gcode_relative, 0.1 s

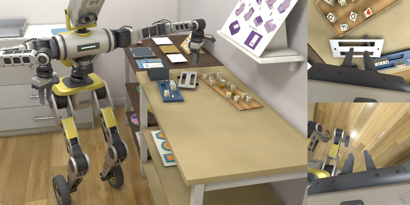R 270 -282 103, -12 -6 -99, 47 -88 0, 30. L 265 564 126, 0 0 -100, 58 -81 0, 30. Base. Camera 1723 -636 792, -76 48 -44, 53 85 1

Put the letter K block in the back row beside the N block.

T2 G91 G1 X0.4 Y2.7 Z0.0 A-0.1 B-0.2 C4.1 S29.6
